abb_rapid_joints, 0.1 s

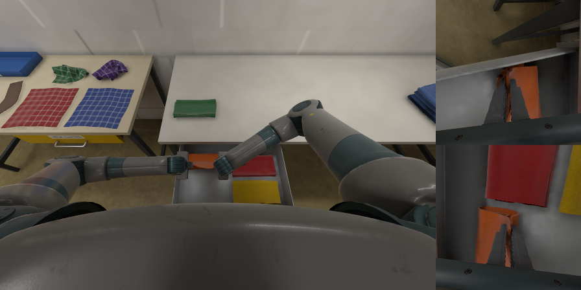R joints 62 12 -126 108 28 -75 33, 419 -26 730, 34 -1 -94, -94 1 -34, 8. L joints 35 39 -91 116 15 -77 -3, 419 167 732, 34 0 -94, 94 0 34, 8. Torso joints 842. Base. Head 0 62. Camera 119 1 1548, 47 0 -88, 0 -100 0
T_ROB_R: MoveAbsJ [61.7,11.7,-126.3,107.8,27.7,-74.9,32.7], vmax, fine, tool0;
T_ROB_R: g_MoveTo 8.4;
T_ROB_L: MoveAbsJ [34.7,39.5,-90.7,116.3,14.5,-77.1,-2.9], vmax, fine, tool0;
T_ROB_L: g_MoveTo 7.9;
Set_torso [841.8];
Set_base [0.0,0.0,0.0];
Set_head [0.0,62.0];

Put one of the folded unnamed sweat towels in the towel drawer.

T_ROB_R: MoveAbsJ [61.3,11.8,-126.1,107.3,29.3,-73.6,31.8], vmax, fine, tool0;
T_ROB_R: g_MoveTo 7.5;
T_ROB_L: MoveAbsJ [34.8,39.4,-90.9,115.8,16.6,-76.7,-3.3], vmax, fine, tool0;
T_ROB_L: g_MoveTo 7.3;
Set_base [0.0,0.1,0.0];
